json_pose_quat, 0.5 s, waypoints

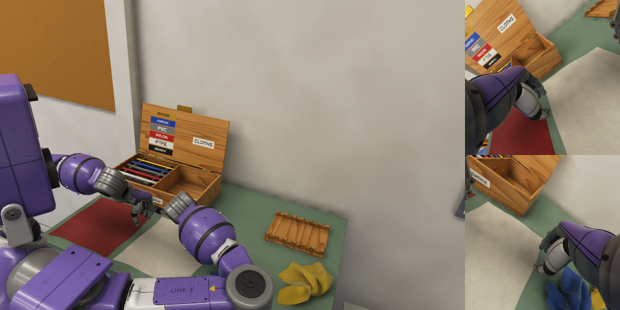R 477 -217 87, -1 0 -100, 100 -4 -1, 34, tips 15 23 124, 21 71 125, 4 71 125, -12 72 122. L 486 -5 85, 0 0 -100, -100 4 0, 34, tips 15 -22 125, 21 -71 126, 4 -72 126, -13 -71 121. Base. Camera -201 -588 787, 83 33 -46, 40 -91 6
{"right": {"position": [0.477, -0.217, 0.087], "rotation": [0.002, -0.721, -0.693, 0.002], "gripper": 0.034, "thumb": [0.015, 0.023, 0.124], "index": [0.021, 0.071, 0.125], "middle": [0.004, 0.071, 0.125], "ring": [-0.012, 0.072, 0.122]}, "left": {"position": [0.486, -0.005, 0.085], "rotation": [0.002, -0.694, 0.720, 0.001], "gripper": 0.034, "thumb": [0.015, -0.022, 0.125], "index": [0.021, -0.071, 0.126], "middle": [0.004, -0.072, 0.126], "ring": [-0.013, -0.071, 0.121]}, "base": [0.000, 0.000, 0.000]}

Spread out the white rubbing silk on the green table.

{"right": {"position": [0.477, -0.217, 0.056], "gripper": 0.033, "index": [0.021, 0.072, 0.125], "ring": [-0.012, 0.071, 0.122]}, "left": {"position": [0.486, -0.007, 0.057], "rotation": [0.002, -0.692, 0.722, -0.001], "ring": [-0.013, -0.072, 0.121]}}
